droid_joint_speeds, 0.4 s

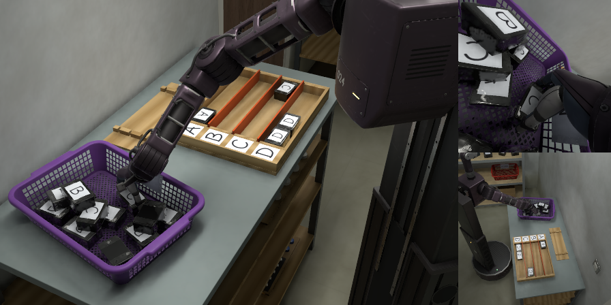R joints 48 32 -93 58 27 -65 123, 508 -300 32, 1 -1 -100, 42 -91 2, 80, tips 13 -9 104, 17 84 106, 3 82 105, -10 82 102, -24 80 90. Torso joints 896. Base. Camera 516 708 924, -20 -77 -61, -97 25 1

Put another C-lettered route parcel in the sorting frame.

[0.41, 0.02, -0.77, 0.19, 0.41, 0.09, 0.35, 0.20, -0.002, -0.004, -0.001, 0.000, 0.000, 0.000, 0.000, 0.000, 0.000, 0.000, 0.000, 0.000, 0.000, 0.000, 0.000, 0.003, 0.000, 0.000, 0.000]
